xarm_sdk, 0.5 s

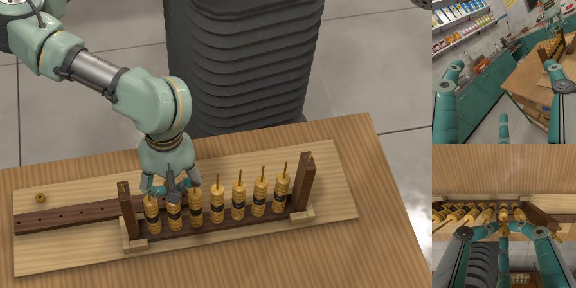R 509 -307 1027, 0 0 -100, -62 -79 0, 21, tips 0 -18 146, 16 9 146, -16 9 146. L 463 327 1140, 67 -74 -7, -74 -67 -4, 142, tips 0 82 147, 71 -41 147, -71 -41 147. Camera 1042 -401 2013, -50 17 -85, 31 95 0
right.set_servo_cartesian([509.2, -306.6, 1027.3, -179.8, 0.0, -38.0])
right.set_gripper_position(124)
right.move_thumb(0.0, -18.2, 145.7)
right.move_index(15.9, 8.9, 146.3)
right.move_middle(-16.1, 9.4, 146.2)
left.set_servo_cartesian([462.9, 327.4, 1140.3, -152.2, -85.5, -75.4])
left.set_gripper_position(850)
left.move_thumb(0.0, 82.0, 146.6)
left.move_index(71.1, -41.0, 146.5)
left.move_middle(-71.1, -41.0, 146.5)

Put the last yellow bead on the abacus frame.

right.set_servo_cartesian([509.4, -306.6, 1018.0, -179.8, 0.0, -38.0])
right.set_gripper_position(37)
right.move_thumb(0.0, -13.4, 143.6)
right.move_index(9.8, 5.8, 143.5)
right.move_middle(-10.3, 6.3, 143.8)
left.set_servo_cartesian([463.1, 327.4, 1140.2, -152.1, -85.4, -75.5])
